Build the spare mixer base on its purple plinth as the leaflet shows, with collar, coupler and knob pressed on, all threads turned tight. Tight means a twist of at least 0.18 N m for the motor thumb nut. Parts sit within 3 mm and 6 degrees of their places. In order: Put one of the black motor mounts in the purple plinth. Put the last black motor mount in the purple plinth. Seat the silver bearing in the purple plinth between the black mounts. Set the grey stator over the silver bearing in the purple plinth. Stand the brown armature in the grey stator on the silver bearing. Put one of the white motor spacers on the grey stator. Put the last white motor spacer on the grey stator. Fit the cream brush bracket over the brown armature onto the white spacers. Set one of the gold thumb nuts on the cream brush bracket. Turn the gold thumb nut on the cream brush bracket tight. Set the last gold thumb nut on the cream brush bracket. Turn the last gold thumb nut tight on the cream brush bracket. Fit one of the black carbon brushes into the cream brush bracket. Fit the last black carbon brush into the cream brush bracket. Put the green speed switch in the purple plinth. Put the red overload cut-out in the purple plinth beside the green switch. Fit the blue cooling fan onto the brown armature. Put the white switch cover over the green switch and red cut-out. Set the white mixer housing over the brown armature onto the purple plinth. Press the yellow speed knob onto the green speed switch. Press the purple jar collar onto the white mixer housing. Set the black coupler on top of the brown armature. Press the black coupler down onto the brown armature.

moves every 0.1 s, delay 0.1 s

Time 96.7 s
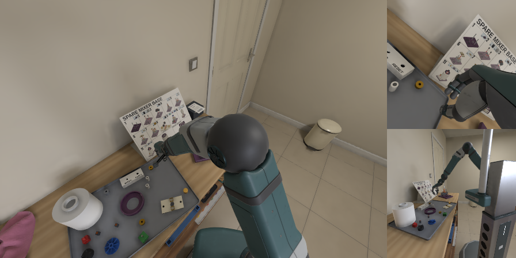C546 R462663355498600503439497579022t515529624i524565625m506566625e519548284

R466517472500491500500
R471516476500493500500
R480515482500495501500
R487513489
R494508494499499500500
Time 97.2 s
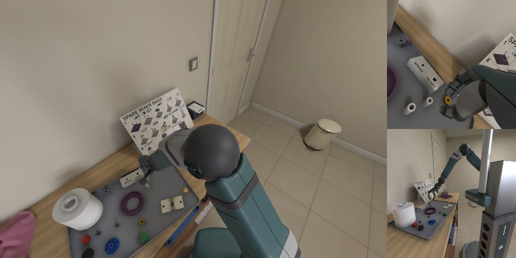C546 R444673340498600503427496569022t515529624i524565625m506566625e510553283

hold
hold
hold
R498507499
R496514499501499501500
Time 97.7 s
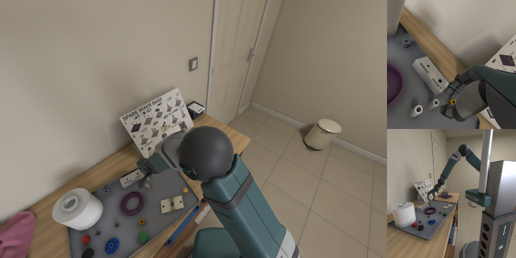C546 R443675339498600502427497568022t515529624i524565625m506566625e508554284

R496517499
R498517498
R499516499
R499514499
R500508500
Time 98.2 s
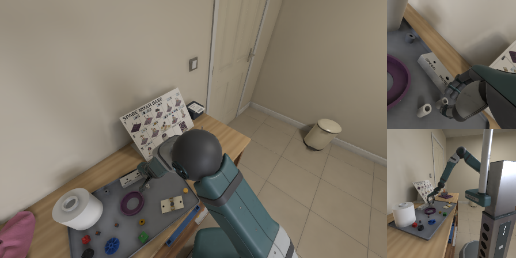C546 R441683338497600503426496567022t515529624i524565625m506566625e504559287

R500503500
R500500500500500500500
hold
Rt501505500i500496500m500496500
hold
